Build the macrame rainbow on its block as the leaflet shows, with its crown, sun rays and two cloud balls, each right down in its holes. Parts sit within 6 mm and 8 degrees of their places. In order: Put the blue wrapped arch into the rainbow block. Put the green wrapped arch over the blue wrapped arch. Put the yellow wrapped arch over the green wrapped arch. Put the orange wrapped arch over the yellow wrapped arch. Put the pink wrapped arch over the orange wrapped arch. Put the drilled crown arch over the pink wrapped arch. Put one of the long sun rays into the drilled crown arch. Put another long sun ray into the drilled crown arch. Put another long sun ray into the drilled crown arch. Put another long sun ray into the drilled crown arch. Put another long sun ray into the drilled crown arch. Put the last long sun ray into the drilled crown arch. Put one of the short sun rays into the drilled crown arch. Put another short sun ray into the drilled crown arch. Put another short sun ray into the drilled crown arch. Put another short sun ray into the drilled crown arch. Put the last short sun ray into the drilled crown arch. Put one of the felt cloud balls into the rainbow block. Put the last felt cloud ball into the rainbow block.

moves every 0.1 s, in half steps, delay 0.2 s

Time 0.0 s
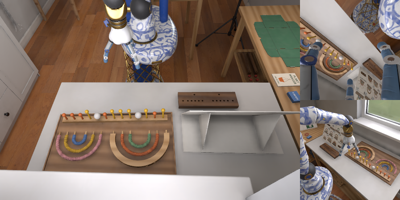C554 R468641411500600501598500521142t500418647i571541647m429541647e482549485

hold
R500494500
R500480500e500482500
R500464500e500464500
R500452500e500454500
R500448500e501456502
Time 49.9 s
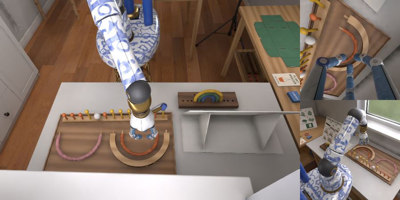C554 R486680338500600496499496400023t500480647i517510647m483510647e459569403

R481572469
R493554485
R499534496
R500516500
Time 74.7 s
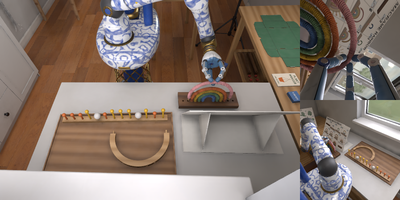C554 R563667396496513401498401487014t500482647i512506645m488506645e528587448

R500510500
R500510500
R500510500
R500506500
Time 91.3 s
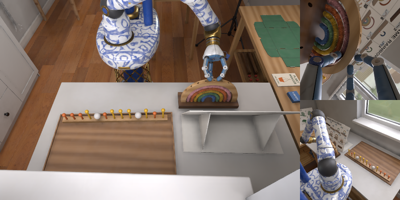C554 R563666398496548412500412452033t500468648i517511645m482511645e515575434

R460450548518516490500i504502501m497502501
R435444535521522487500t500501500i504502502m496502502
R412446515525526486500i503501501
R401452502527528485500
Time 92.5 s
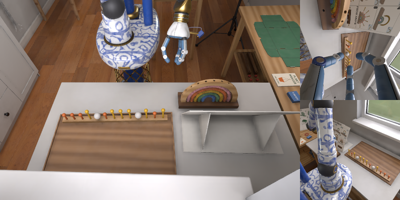C554 R516645406484583447453446430036t500473647i522513647m478513647e467538450

R393500463525526486500
R391504463525526486500
R391508463527526485500
R392510464525526486500
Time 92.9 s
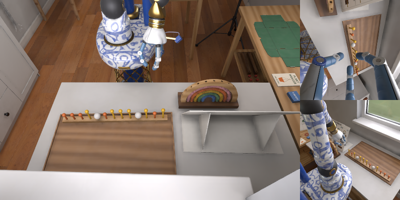C554 R493644399486593466435466432036t500473647i523513647m478513647e459534467

R392516464525524486500
R393522463525524486500
R393528463522520489500
R395532464516516491500
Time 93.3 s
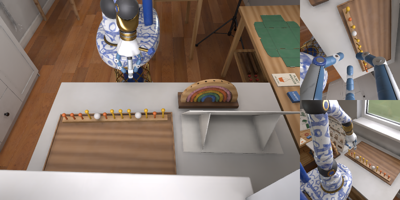C554 R471646392493599487420487441036t500473647i523513647m478513647e455534462

R398536465509510495500
R400540465e446522447
R405548466
R407554467
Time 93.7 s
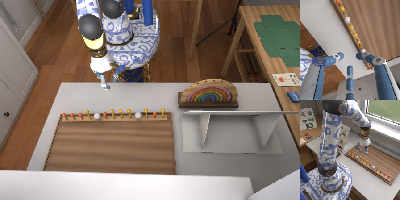C554 R449653385501600500413501450036t500473647i523513647m478513647e445538447

R416564467
R423570469
R442576476
R461574483
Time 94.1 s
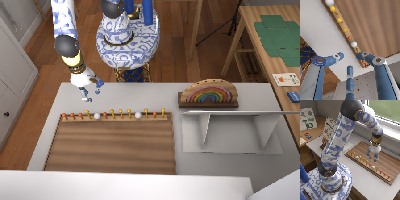C554 R429665378501600501413501451036t500473647i523513647m478513647e433544435

R481556490
R496536495
R502518499
hold
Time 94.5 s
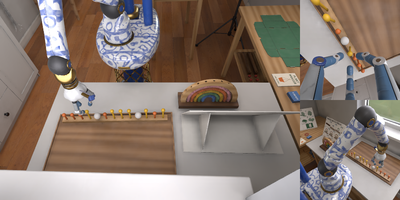C554 R419679374501600501413501451036t500473647i523513647m478513647e425553425

hold
hold
hold
R501516502t500504500i497499500m502499500
R501532502t500506500i495498500m504497500
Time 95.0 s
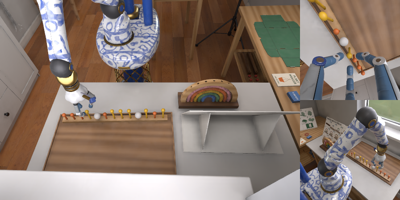C554 R419682374500600500413500450036t500473647i523513647m478513647e425554424

R501542502t500506500i496497500
R500542500t500506500i496497500m504497500
R500532500t500506500i496497500m505498500
R500522500t500506500i495498500m505498500
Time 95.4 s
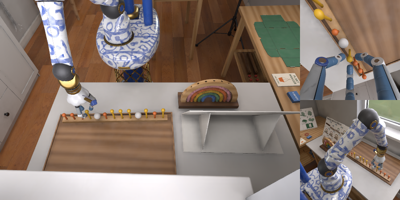C554 R420688375500600500413500451027t500479647i519511647m481511647e424557420

Rt500506500i495497500m505498500
R500502500t500506500i495497500m505497500
Rt500506500i495497500m505497500
Rt500506500i495497500m505497500
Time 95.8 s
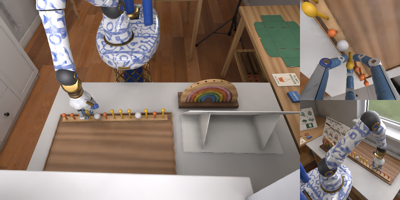C554 R420693375500600500413500450015t500486647i514508647m486508647e424561417

Rt500506500i495497500m505497500
Rt500503498i497498498m503498498
Rt500505496i492496495m507496495
R500500500t500508494i489494492m511494492
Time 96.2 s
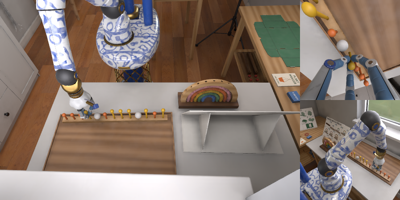C554 R419693375500600500413500450005t500492648i510506648m490506648e424560417

R500488500t500508496m510494494
R501472502i490495494e497484518
R503448503502504496500t500507497
R507430505505508488500
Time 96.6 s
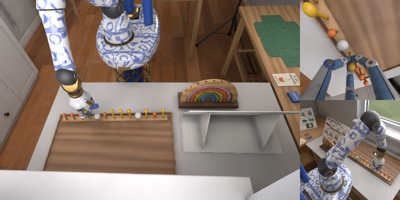C554 R419692374500600500413500450002t500493646i509505646m491505646e424560418

R523424509510512478500
R543428516512514471500
R560438520514516467500
R572450525514518464500
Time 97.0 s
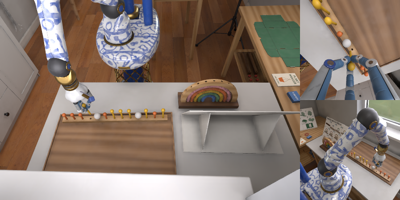C554 R422679376508600503411509455003t500493647i509505646m491505646e422554426

R579464527514518464500
R583474528514518464500
R587488527514518464500e476510505
R587498527514518464500
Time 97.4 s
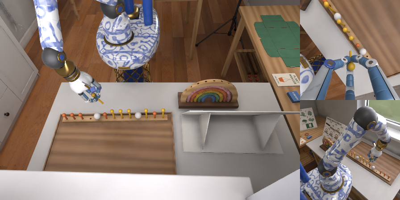C554 R437668381532594509411533468003t500493647i509505646m491505646e420550433

R587508527514518464500
R589514526514518464500t500507496m511495494
R589522523514518464500
R586528523514518464500
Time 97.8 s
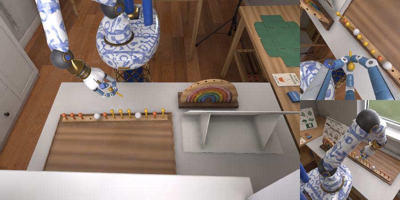C554 R459666387557581512420559486003t500493647i509505646m491505646e414554432

R585534521512520465500
R584538520512520465500
R585540519512520465500e429608467
R584542517512518465500
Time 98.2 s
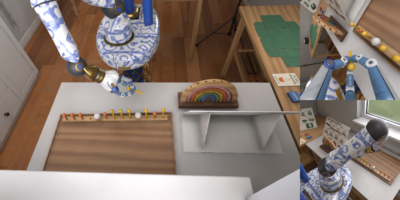C554 R475671391575566511434575500002t500493646i509505646m491506646e407563427

R584542514512520465500
R584542512512520465500
R577538510511518470500
R569532506510514475500
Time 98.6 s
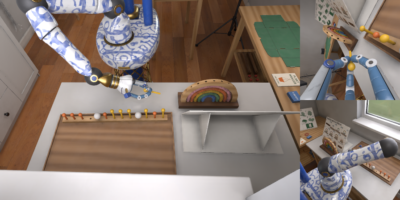C554 R494679394589545505455588515002t500493646i509505646m491506646e393589419

R554522504507510483500
R535514501503506492500
R517506501
R506502500500502500500t500506497i490496495
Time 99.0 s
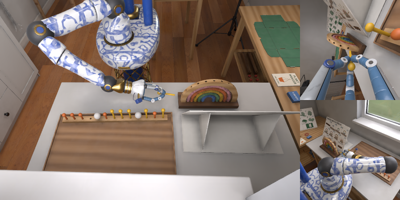C554 R508685395596527499474593525002t500493646i509505646m491506646e389616417

hold
hold
R503498503
R505496503501500502500
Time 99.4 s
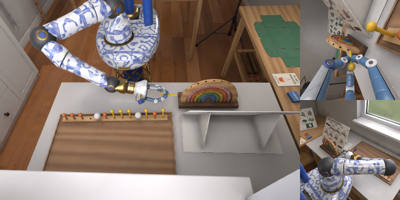C554 R511686395596526497475593526003t500493646i509505646m491506646e388620417

R507494505500498503500
R508492506500498503500
R510494505
R510498502
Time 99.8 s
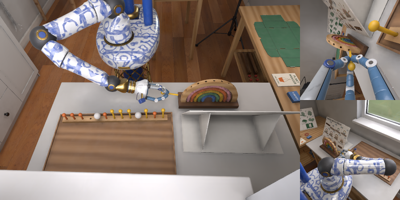C554 R512685396596527498474593526003t500493646i509505646m491506646e389619416

R511502501
R513504499i489496494m511495494
R513502499
R510502499
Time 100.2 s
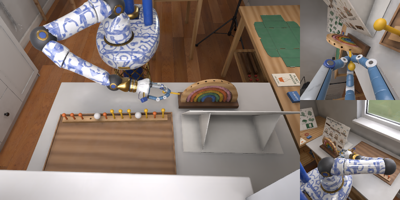C554 R514685397596528498474593526003t500493646i509505646m491506646e390620415

R510504499
R510504499
R510502499
R511502501
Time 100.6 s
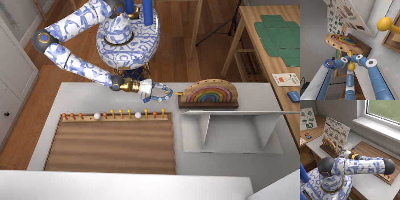C554 R516685397596528498474593526003t500493646i509506646m491506646e391623414

R511502501
R511502498
R511502498
R511504501
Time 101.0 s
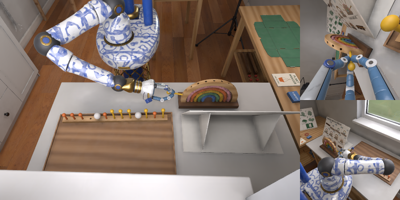C554 R519686396596528498474593526003t500493646i509506646m491506646e392625413

R511502501
hold
R503500500
R500500500
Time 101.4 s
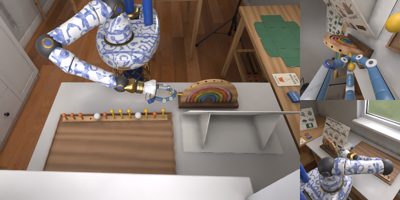C554 R521687396596528498474593526003t500493646i509505646m491506646e393627413

R500500500
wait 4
R500500500498500501500t500504498i492497496m508497496
Rt500501499i498499499m502499499
Rt500499500i501500500m499500500
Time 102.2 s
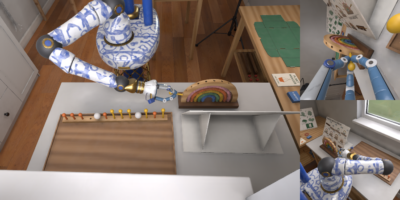C554 R521687396596528498474593526003t500493646i509505646m491506646e393627413

Rt500499500i501501500m499501500
Rt500498500i501501500m499501500
Rt500497500i502501500m498501500
Rt500492500i505503500m495503500
Rt500487500i510506500m490505500
R497498500t500485500i512507500m488506500
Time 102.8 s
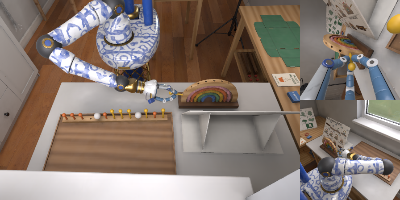C554 R521687396596528498473593525008t500491646i511507647m489507647e393627413

R492498499i508504500m492504500
R483496502i504502500
R472492501
R453484501498500504500
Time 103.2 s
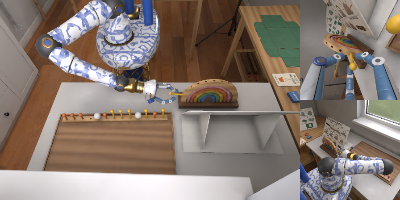C554 R520686396596528498473593525035t500475646i522513647m478513647e392626413

R436478500501500510500
R431466497503502521500
R434456491506506532500
R436450487506506537500
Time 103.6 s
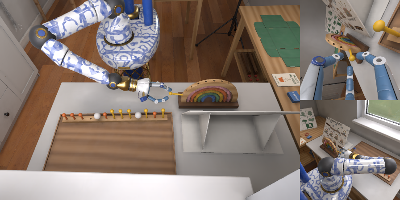C554 R511684396595532498470592525037t500473646i523513647m477513647e389615417

R436450484506506537500
R438452480506506537500
R438454477506506537500
R436456476504506539500
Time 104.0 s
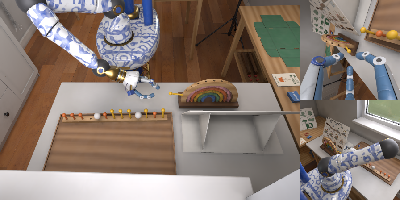C554 R496675394584554495450581531038t500473646i523513647m477513647e396580423

R437460473504506539500
R434466470507506539500
R430474468507506539500
R429484467506506540500
